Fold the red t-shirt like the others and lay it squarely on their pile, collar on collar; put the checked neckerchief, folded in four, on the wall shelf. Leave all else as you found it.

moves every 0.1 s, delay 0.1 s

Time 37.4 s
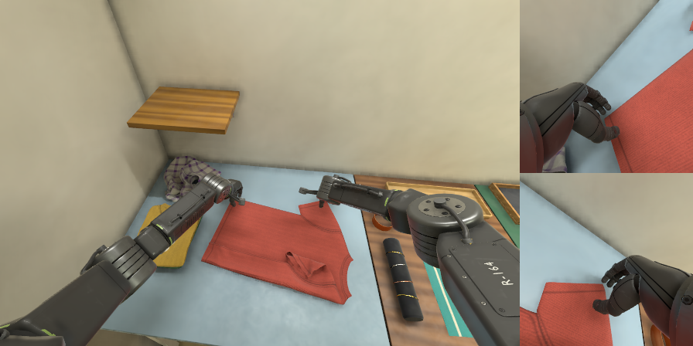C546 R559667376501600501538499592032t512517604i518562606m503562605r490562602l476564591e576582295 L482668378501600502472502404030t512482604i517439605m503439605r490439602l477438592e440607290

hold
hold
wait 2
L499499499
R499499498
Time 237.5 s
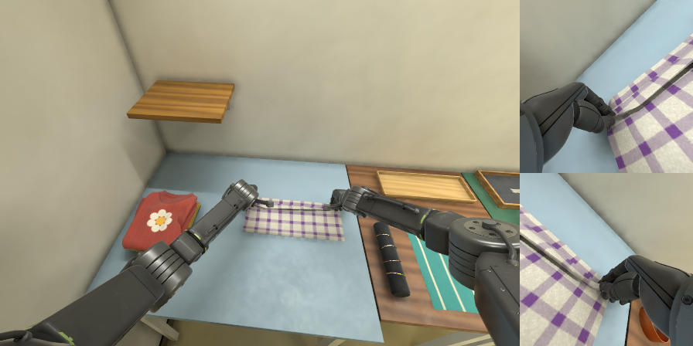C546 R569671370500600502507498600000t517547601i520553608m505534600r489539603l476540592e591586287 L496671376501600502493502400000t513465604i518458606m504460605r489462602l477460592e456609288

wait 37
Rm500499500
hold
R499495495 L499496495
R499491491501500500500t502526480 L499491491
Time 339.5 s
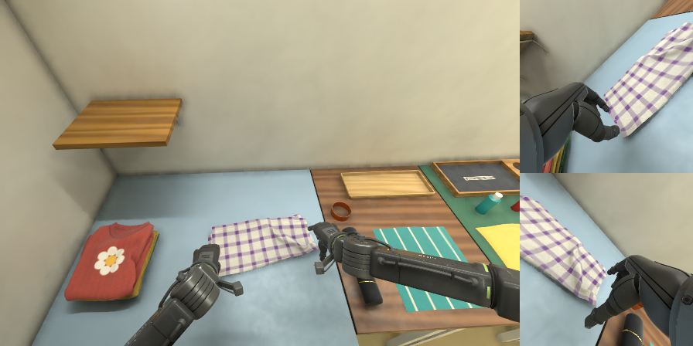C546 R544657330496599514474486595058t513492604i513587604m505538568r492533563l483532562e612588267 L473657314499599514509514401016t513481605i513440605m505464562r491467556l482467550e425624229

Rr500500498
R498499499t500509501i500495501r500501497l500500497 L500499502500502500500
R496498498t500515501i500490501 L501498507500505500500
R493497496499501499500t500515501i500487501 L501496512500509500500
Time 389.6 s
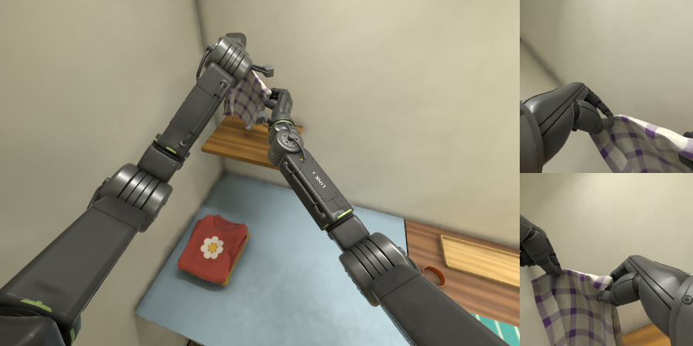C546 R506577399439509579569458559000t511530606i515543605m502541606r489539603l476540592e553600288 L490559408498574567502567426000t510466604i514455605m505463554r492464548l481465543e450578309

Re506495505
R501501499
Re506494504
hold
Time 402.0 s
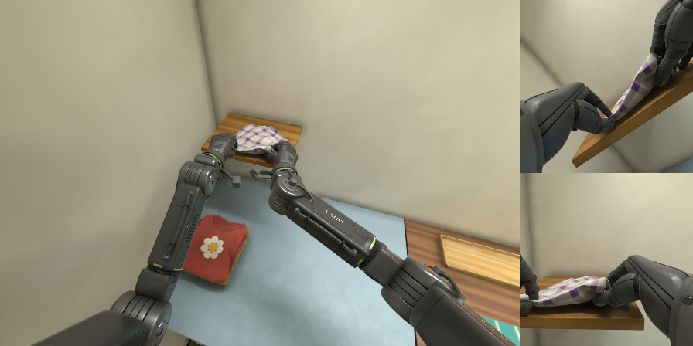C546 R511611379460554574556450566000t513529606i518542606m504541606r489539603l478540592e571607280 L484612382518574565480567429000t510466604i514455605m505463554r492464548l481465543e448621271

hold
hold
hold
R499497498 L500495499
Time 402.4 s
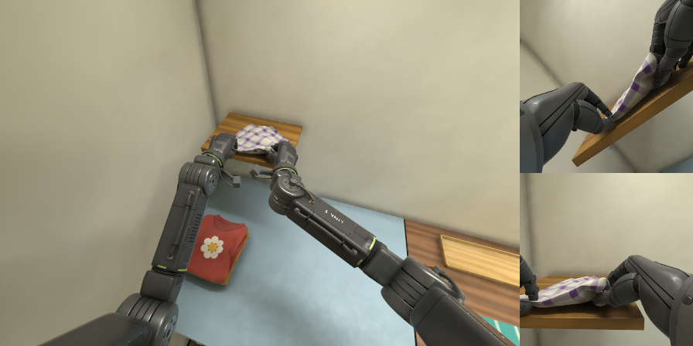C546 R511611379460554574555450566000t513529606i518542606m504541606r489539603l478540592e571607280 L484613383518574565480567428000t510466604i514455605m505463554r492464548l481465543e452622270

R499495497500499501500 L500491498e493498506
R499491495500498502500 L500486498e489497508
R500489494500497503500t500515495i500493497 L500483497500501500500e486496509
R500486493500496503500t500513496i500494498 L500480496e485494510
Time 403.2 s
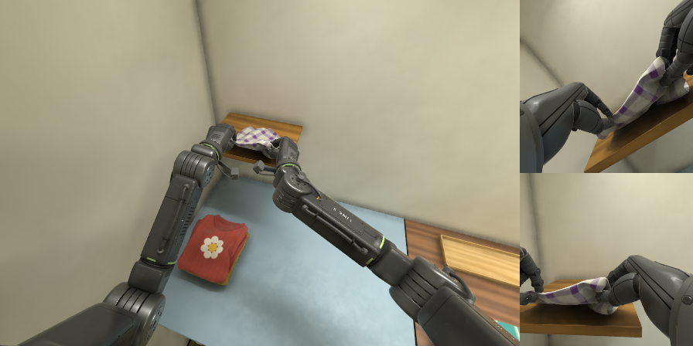C546 R511605376453552572553452570000t513529606i519542606m504541606r489539603l477539592e575606279 L484603381518574564480567428000t510466604i514455605m505463554r492464548l481465543e445619274

R498480490500496503500 L499475494500501500500
R498478489499496503500 L499473493
R498476488499496502500 L499472492500501500500
R498474488499496502500e509490505 L498471492500501500500
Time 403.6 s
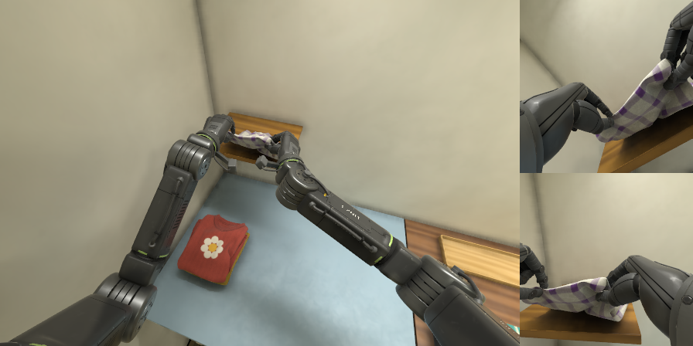C546 R510598373449551569552454572000t513529606i519542606m504541606r489539603l477539592e578605279 L483596380518574564479567428000t510466604i514455605m505463554r492464548l481465543e441617277

R497474487499496502500e509489506 L498472491
R497475486499496502500 L497473490500501500500
R496476485499497501500 L497474490
R496479484498497501500 L497476489500501500500
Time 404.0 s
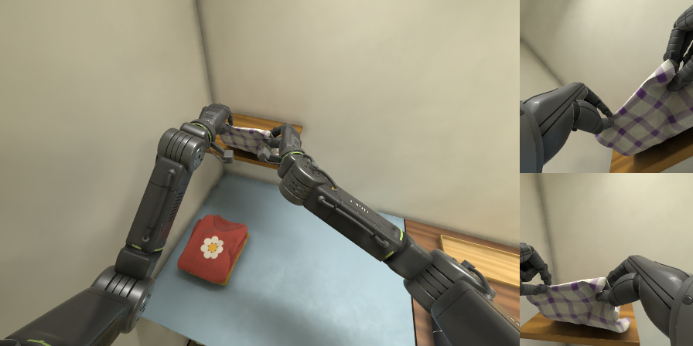C546 R509591369445550566550456575000t513529606i519542606m504541606r489539603l477539592e580602281 L483587377519574564479567429000t510466604i514455605m505463554r492464548l481465543e440615280

R495481484498497501500 L497479488
R495484483498497501500 L496482486500501500500
R495487482498498500500 L495484484
R495489481498498500500 L494487482
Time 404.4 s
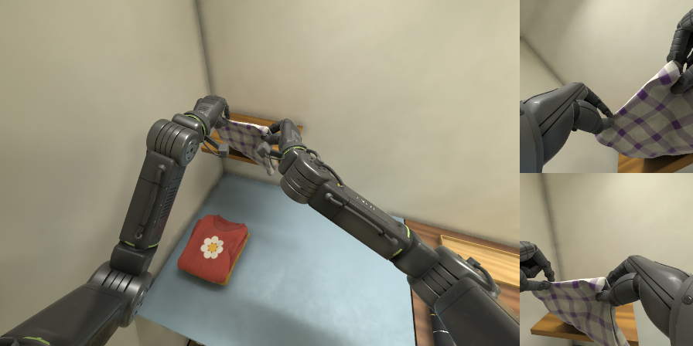C546 R507585364442551564548458577000t513529606i519542606m504541606r489539603l477539592e582600282 L481581374520575564478567429000t510466604i514455605m505463554r492464548l481465543e438613282

R494490481498498500500 L494489481
R495492483 L494491482
R495494485499498500500e502497502 L495493484
R497496489499499500500 L497495489
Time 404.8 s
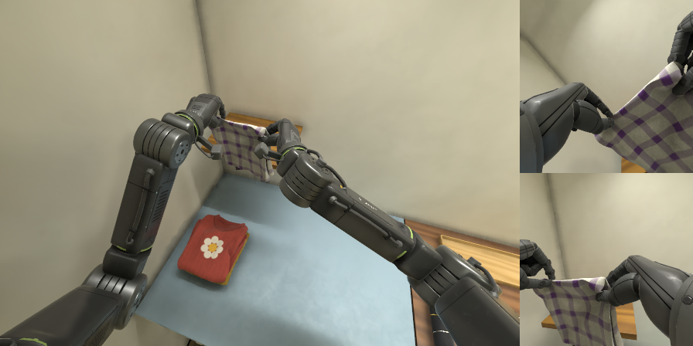C546 R505582359441553562546460579000t513529606i519542606m504541606r489539603l477539592e582600282 L480577368520574564478567429000t510466604i514455605m505463554r492464548l481465543e436614281

hold
hold
L500499498
hold
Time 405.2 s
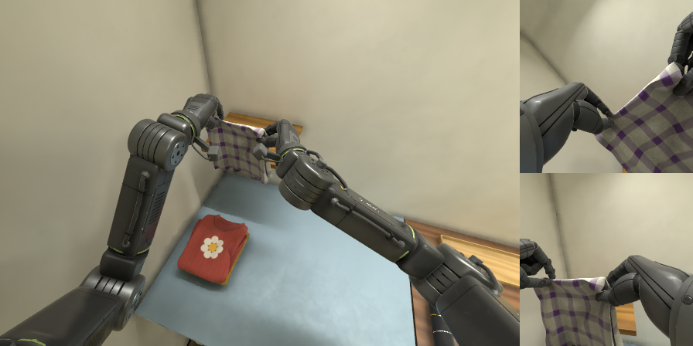C546 R505581357441553561546460579000t513529606i519542606m504541606r489539603l477539592e582600282 L479576367520575564478567429000t510466604i514455605m505463554r492464548l481465543e436614280

hold
hold
hold
hold
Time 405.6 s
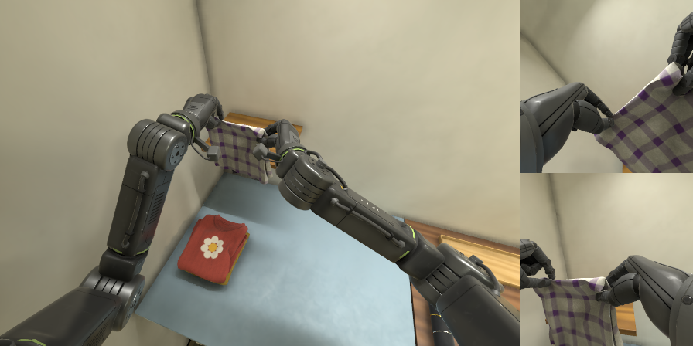C546 R505581357441553561546460579000t513529606i519542606m504541606r489539603l477539592e582599282 L479576366520575564478567429000t510466604i514455605m505463554r492464548l481465543e435614280

hold
hold
hold
hold
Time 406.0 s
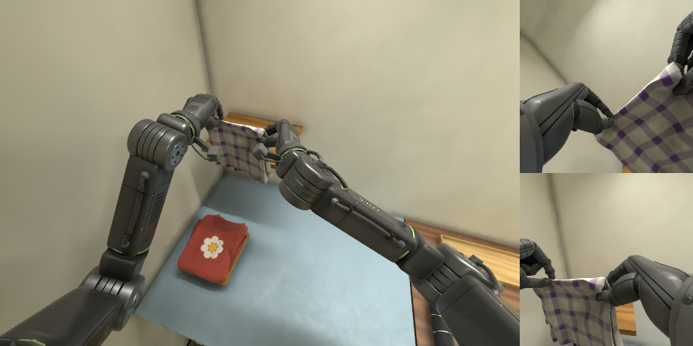C546 R505581357441553561546460579000t513529606i519542606m504541606r489539603l477539592e582599282 L479576366520575564478567429000t510466604i514455605m505463554r492464548l481465543e435614280

hold
hold
hold
hold
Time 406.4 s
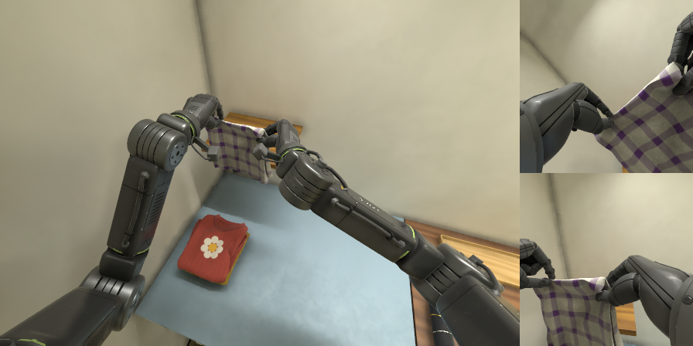C546 R505581357441553561546460579000t513529606i519542606m504541606r489539603l477539592e582599282 L479576366520575564478567429000t510466604i514455605m505463554r492464548l481465543e435614280

hold
hold
hold
hold
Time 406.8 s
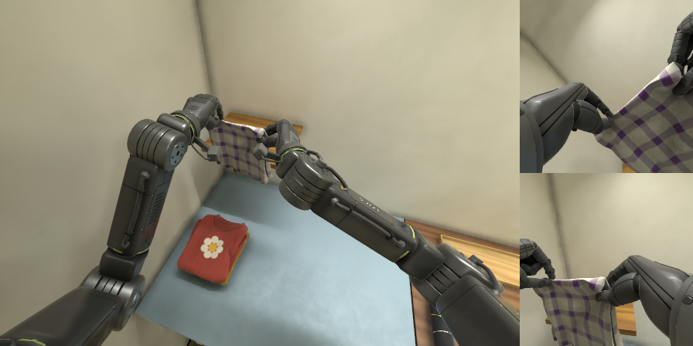C546 R505581357441553561546460579000t513529606i519542606m504541606r489539603l477539592e582599282 L479576366520575564478567429000t510466604i514455605m505463554r492464548l481465543e435614280

hold
hold
hold
hold
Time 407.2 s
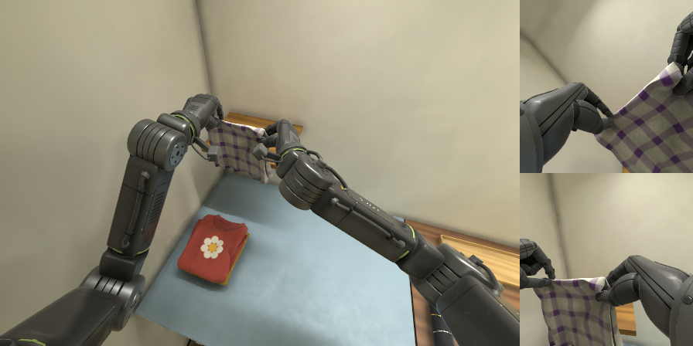C546 R505581357441553561546460579000t513529606i519542606m504541606r489539603l477539592e582599282 L479576366520575564478567429000t510466604i514455605m505463554r492464548l481465543e435614280

hold
hold
hold
hold
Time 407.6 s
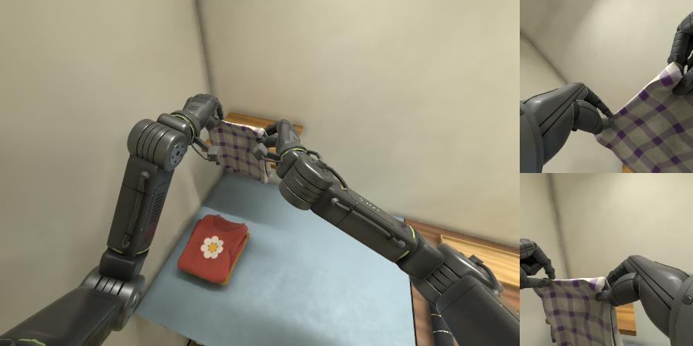C546 R505581357441553561546460579000t513529606i519542606m504541606r489539603l477539592e582599282 L479576366520575564478567429000t510466604i514455605m505463554r492464548l481465543e435614280

hold
hold
R500501498499499497500 L499504497500499497500
R500502498498498495500 L498508496499498494500
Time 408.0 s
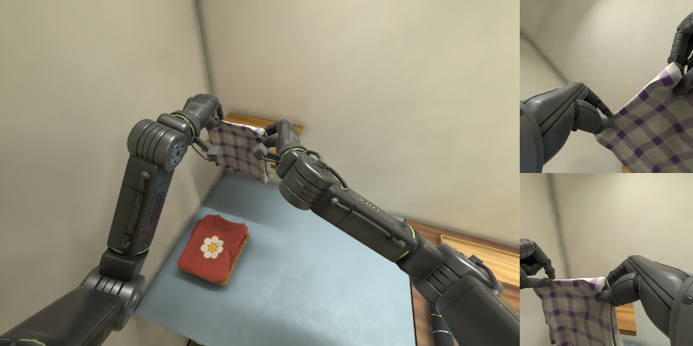C546 R505581357441553561546460579000t513529606i519542606m504541606r489539603l477539592e582599282 L479576366520575564478567429000t510466604i514455605m505463554r492464548l481465543e435614280

R500503498498496492500 L497513495497496491500
R499504497497495490500 L496516494496495489500
R499505497497495489500 L496519493496495487500
R499505497496495487500 L497521492496495486500
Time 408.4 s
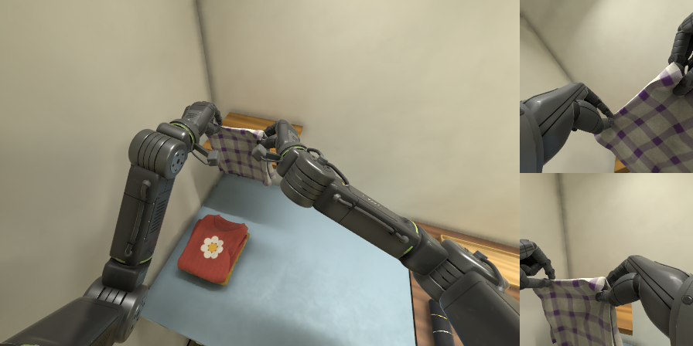C546 R505583357444560557539459582000t513529606i519542606m504541606r489539603l477539592e583598283 L478581365525574562487566426000t510466604i514455605m505463554r492464548l481465543e437617277

R499505497496494486500 L497523492496494485500e505513476
R499506497496493485500 L497524491496493484500e500512475
R498507497497493485500 L498525490496493483500e496511474
R498507497497493484500 L498526490496493482500e496510473
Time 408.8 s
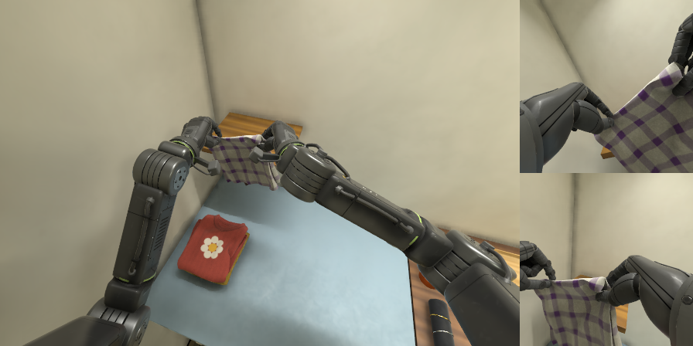C546 R504586356450570551527457586000t513529606i519542606m504541606r489539603l477539592e585594286 L477588363533572561503564423000t510466604i514455605m505463554r492464548l481465543e439621269

R498507497497493484500t500514496i498493498 L500527489497493482500e497510473
R498508497497493483500t500513496 L501527489497493482500e499510472
R499508497497493483500t500514496 L502527489497493482500e502509472
R499508496498493483500 L503526489498493481500e504508473
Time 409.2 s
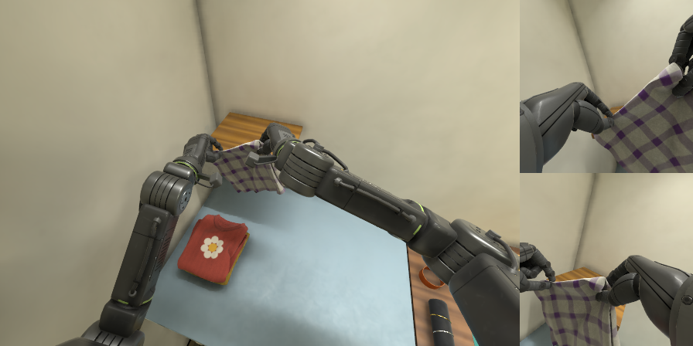C546 R504589356460580545513456589000t513530606i517543606m504541606r489539603l477539592e586589288 L478596360542567561522558422000t510466604i514455605m505463554r492464548l481465543e438625260

R498507496498493484500t501515495i500492497 L504526490498493481500e506507473
R498507496498493484500t501516495i500491497m500495498 L505525490498493482500e508507475
R498507497499493485500t501518494i500490496m500495497 L506524490499494483500e509506477
R498507497499494485500t501519493i499489496m500494497 L507522491499494484500e510505478
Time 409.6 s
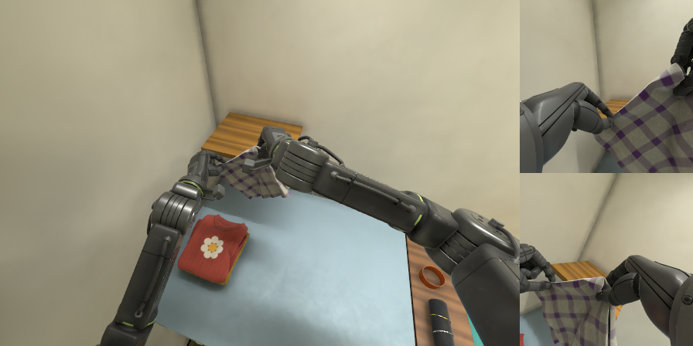C546 R504591355472587541498457590000t513530606i518543606m503541606r489539603l477539592e586585291 L479605357551559563539550423000t510466604i514455605m505463554r492464548l481465543e440627251

R498506497499494487500t500518493i498491496 L507520491500494485500e509504481
R498505497499495488500t500514496i498493498m501495498 L507519492500495486500e509503483
R499505497500495489500 L506516493500496487500e510502485
R499504497500496490500m501496498 L505513494500496489500e511502488
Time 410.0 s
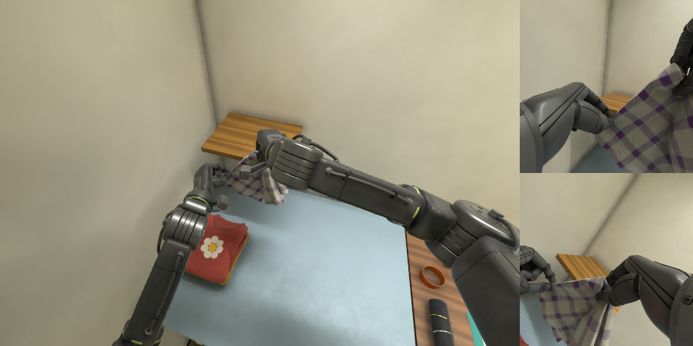C546 R503594354482591539486459590000t513530606i518543606m503541606r489539603l477539592e585582292 L481611355556550566551542425000t510466604i514455605m505463554r492464548l481465543e443629244

Ri499493497 L504509496
R500501498
hold
Rt500513496
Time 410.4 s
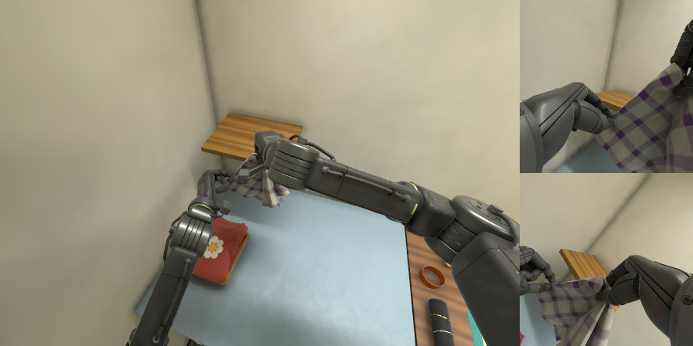C546 R503595354488592538481460590000t514530606i518543606m503541606r489539603l477539592e584580293 L483614354557545568557538427000t510466604i514455605m505463554r492464548l481465543e445629241

hold
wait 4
L501501499499502497500
L502503499497505494500e482497508
L504505500495508492500
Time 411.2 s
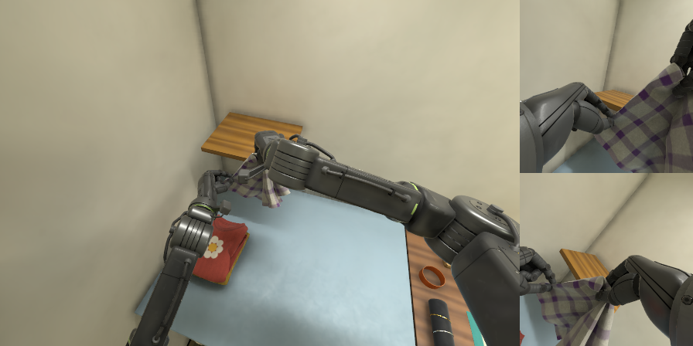C546 R503595354488592538481460590000t513530606i518544606m503541606r489539603l477539592e584580293 L483614354559545567557537426000t510466604i514455605m505463554r492464548l481465543e445629241

L504506500494510490500
L505506501494511489500
L505506500494511489500
L506505500495510490500
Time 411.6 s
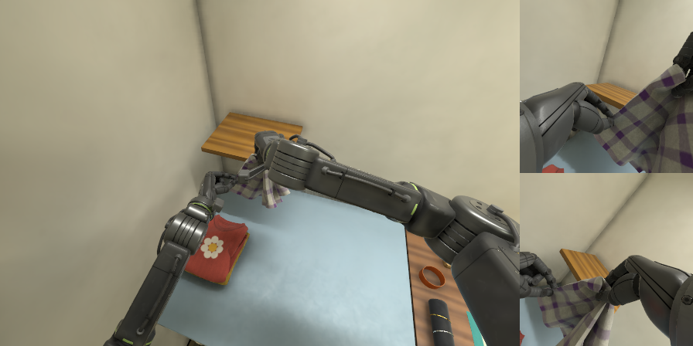C546 R503595354488592538480460590000t513530606i518544606m503541606r489539603l477539592e584581293 L485616354570542558552526418000t510466604i514455605m505463554r492464548l481465543e437628244

L505505500495509491500
hold
hold
hold
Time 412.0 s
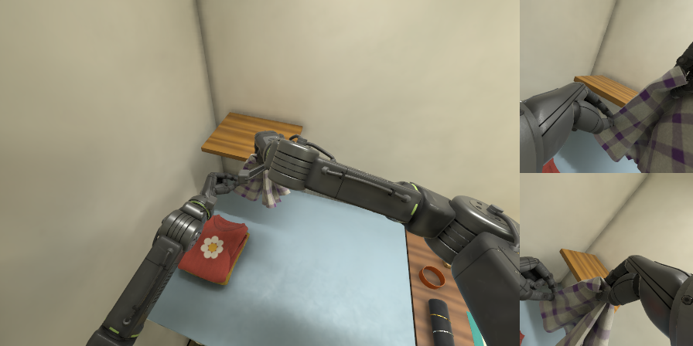C546 R503595354488592538480460590000t513530606i518544606m503541606r489539603l477539592e584581293 L487617354578538549546517413000t510466604i514455605m505463554r492464548l481465543e431626247

L501500498500501499500
hold
hold
L500499499
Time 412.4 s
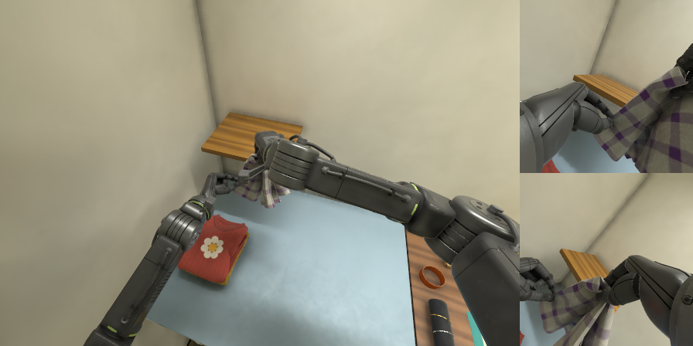C546 R503595354488592538480460590000t513530606i518544606m503541606r489539603l477539592e584581293 L487618354579537548546517413000t510466604i514455605m505463554r492464548l481465543e430626248

hold
L501499499t503494498i501505498
L503499499t503499499i500500499m500500502r500500502l501501502
L505500499t502506500i499494500m500500504r500502503
L507500499t502510501i498490501m500501507r500501504l500501503
L508500499t501511501i499490501l500501502
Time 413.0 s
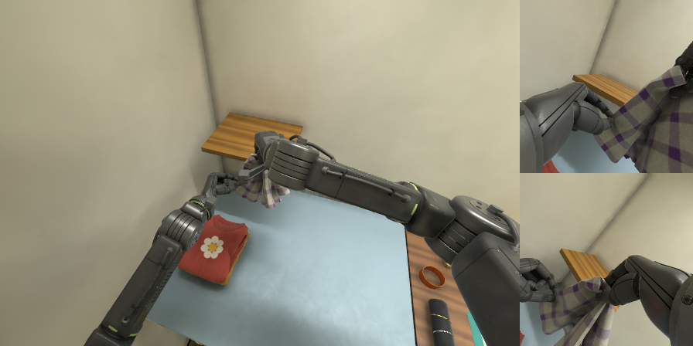C546 R503595354488592538481460590000t513530606i518544606m503541606r489539603l477539592e584580293 L487618354579537548546517413000t512467604i514454604m505463556r492465550l482466545e430626248

L508499499t500507501m500500504r500500502
L507499499t500503500i500498500r500500502l500500501
L507500499m500500501l500500501
L507500499m500500501r500500502l500500501
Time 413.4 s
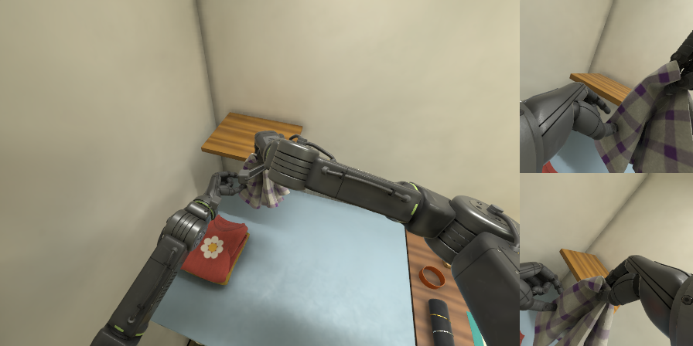C546 R503595354488592538481460590000t513530606i518544606m503541606r489539603l477539592e584580293 L490618354579537548546517413011t513477605i513444605m505463562r492466553l482467547e432626248

L508500498l500500501
L507500498r500501502l501501502
hold
L503500499r500500501l500500501
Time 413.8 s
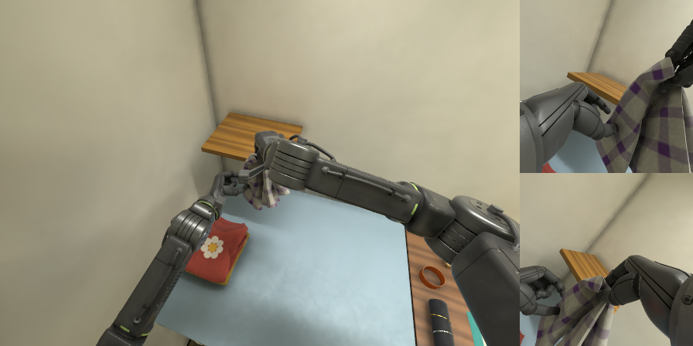C546 R503595354488592538481460590000t513530606i518544606m503541606r489539603l477539592e584580293 L492618354579537548546517413010t513477604i513444605m505463562r492466555l482467548e435627248

Ll500500501
hold
hold
hold
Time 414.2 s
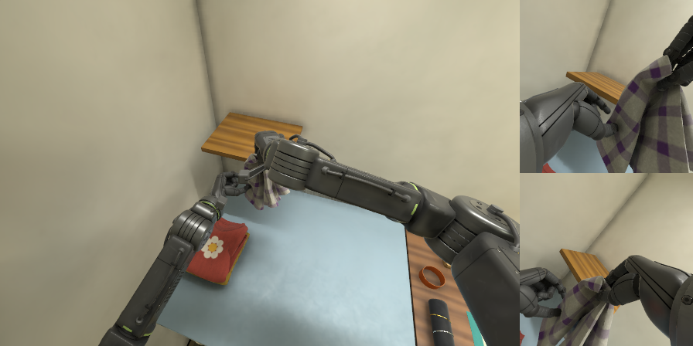C546 R503595354488592538481460590000t513530606i518544606m503541606r489539603l477539592e584580293 L493618354579537548546517413010t513477604i513444605m505463562r492466556l482467550e435627248

hold
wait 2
L499499499500503499500t500506500i500494500
L498499499500506497500t500511500i500489500
L497499499500509496500t500514500i500486500
